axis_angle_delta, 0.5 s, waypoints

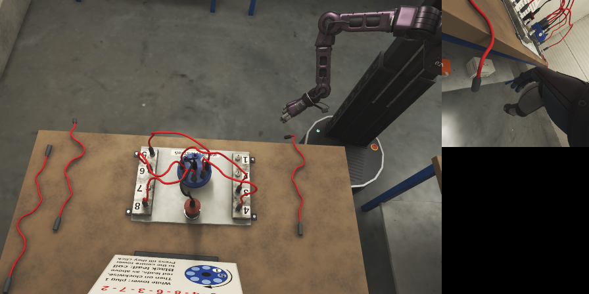R 279 -478 809, -1 -26 -96, 77 -62 16, 34, tips 12 16 104, 20 62 105, 5 63 105, -8 33 55, -18 33 50. Base. Camera 1138 -653 2069, -44 -5 -90, -28 96 8

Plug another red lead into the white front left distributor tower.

position: 4.0 2.2 -5.6; rotation: 0.81 -0.24 -0.53 10.7; gripper: 3.4; thumb: 0.0 0.0 0.0; index: 0.0 0.0 0.0; middle: -0.1 0.0 0.0; ring: 0.0 0.0 -0.1; little: 0.0 0.0 0.0
base: 0.0 0.0 0.0
